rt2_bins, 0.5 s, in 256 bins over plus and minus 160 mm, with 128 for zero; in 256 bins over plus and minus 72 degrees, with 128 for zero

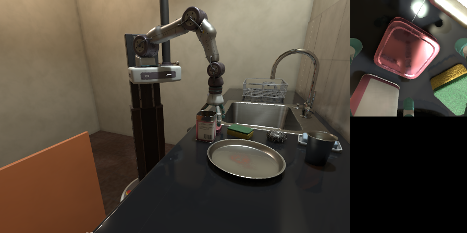R 368 240 51, 1 0 -100, 70 71 1, 110, tips 0 -62 123, 53 31 123, -54 31 123. Camera 1025 -186 328, -89 31 -32, 34 94 -3

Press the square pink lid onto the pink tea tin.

0 129 127 103 128 128 127 48 128 130 128 126 127 128 130 127 128
